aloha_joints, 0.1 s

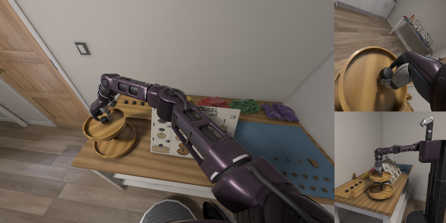R joints 85 -5 -84 46 107 -63 -45, 551 175 219, 0 0 -100, 0 100 0, 21, tips 15 16 105, 12 63 106, 5 37 59, -8 35 52, -18 34 47. Torso joints 748. Base. Head -16 46. Camera 129 -23 630, 67 -19 -72, -28 -96 0
[1.486, -0.091, -1.463, 0.801, 1.862, -1.107, -0.779, 0.26, 0.015, 0.016, 0.105, 0.012, 0.063, 0.106, 0.005, 0.037, 0.059, -0.008, 0.035, 0.052, -0.018, 0.034, 0.047, 0.748, 0.000, 0.000, 0.000, -0.279, 0.800]

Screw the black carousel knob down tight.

[1.486, -0.092, -1.464, 0.799, 1.863, -1.107, -0.779, 0.27, 0.002, 0.017, 0.105, 0.025, 0.062, 0.106, 0.005, 0.037, 0.059, -0.008, 0.035, 0.052, -0.018, 0.034, 0.047, 0.748, 0.000, 0.000, 0.000, -0.282, 0.800]
